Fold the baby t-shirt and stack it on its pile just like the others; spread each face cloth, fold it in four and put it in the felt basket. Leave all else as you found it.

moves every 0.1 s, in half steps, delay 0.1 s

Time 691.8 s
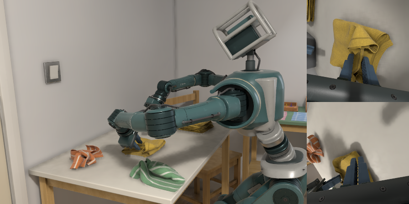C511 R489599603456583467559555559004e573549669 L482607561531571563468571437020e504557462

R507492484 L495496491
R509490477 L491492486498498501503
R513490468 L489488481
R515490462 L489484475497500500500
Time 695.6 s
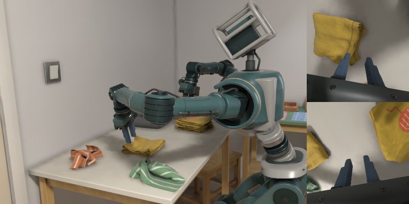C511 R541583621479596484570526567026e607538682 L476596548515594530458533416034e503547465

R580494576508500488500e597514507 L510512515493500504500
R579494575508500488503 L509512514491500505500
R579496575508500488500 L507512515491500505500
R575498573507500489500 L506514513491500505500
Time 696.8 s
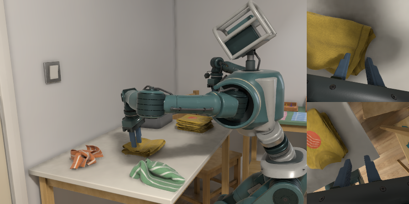C511 R588583664497600497573504569029e659556675 L480605556507599514456516412034e497546476

R549510542505500496500e536528475 L505514506496500501500
R544510536503500495500e535514476 L502514506496500501500
R528506524e521502485
R509502508e506494495
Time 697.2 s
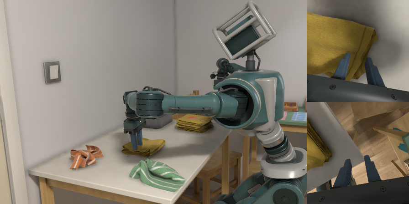C511 R599585673500600499572501569029e668561669 L481608558506599511455513411034e496546478

L500500500
hold
L501502502
L501510504
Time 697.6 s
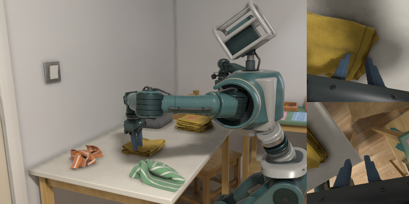C511 R600585674501600500573500569029e669560668 L481608558506599511455512411034e496546479

L501522504
L501526504
L503524503
L501520504
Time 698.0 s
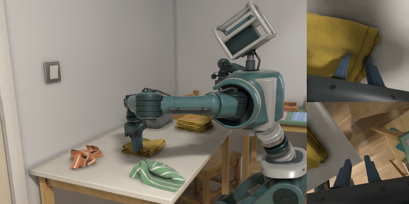C511 R600585674501600500573500569029e669560668 L482613559506599511455512411034e496548480

L503516503
L501514502
hold
L502510499
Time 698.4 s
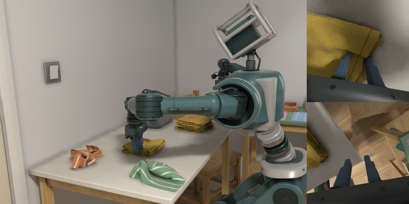C511 R600585674501600500572500569029e669560668 L482614559505599511455512411034e495548480

hold
L502508499
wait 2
L500506500500500500495
L501506502502500499500
L503508503503500497495
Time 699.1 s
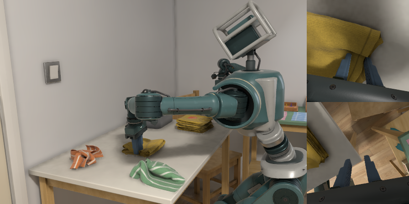C511 R600585674501600500573500569029e669560668 L482614559505599511455512411029e495548480

L503508503505500496500
L503506503503500497495
L503508503503500497500
L503508503503500497496
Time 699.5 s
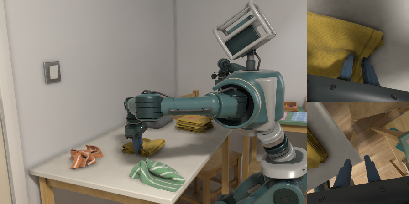C511 R600585674501600500573500569029e669560668 L482614560507599514455516412021e496549480

L504508505505500496500
L503506503505500496495
L503508503
L503508503504500499494
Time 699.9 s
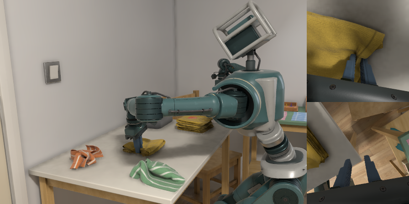C511 R600585674501600500573500569029e669560668 L482614561509598518456519412013e496550479

L504506505504500499494
L504506502503500497500
L503508500
hold
